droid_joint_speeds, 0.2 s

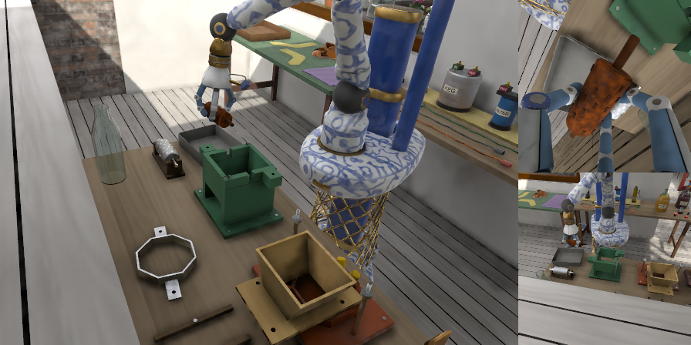R joints 7 15 -45 112 20 53 -48, 365 -289 174, 14 -2 -99, 96 -24 14, 44, tips 0 -42 146, 19 14 144, -20 14 144. Torso joints 443. Camera 1100 464 663, -66 -51 -55, -64 77 6

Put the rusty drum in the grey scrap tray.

[0.43, 0.31, 0.10, 0.06, 0.35, -0.21, -0.58, 0.80, 0.000, 0.000, 0.000, -0.035, 0.020, -0.015, 0.034, 0.029, -0.014, 0.000]
